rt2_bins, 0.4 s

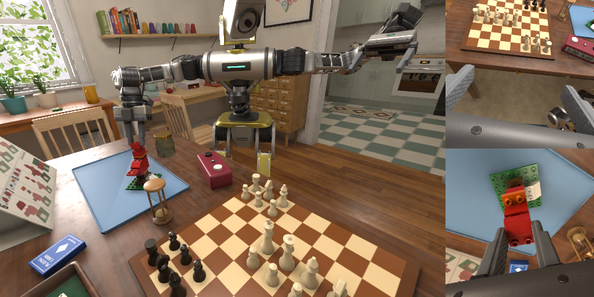R 434 -298 161, 24 2 -97, -12 99 -1, 30. L 266 434 352, 62 -50 -61, -65 -76 -4, 110. Base. Camera 986 155 428, -87 -23 -43, -23 97 -6

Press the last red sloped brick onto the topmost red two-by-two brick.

0 129 128 118 128 128 128 255 128 128 128 128 128 128 0 128 128 128
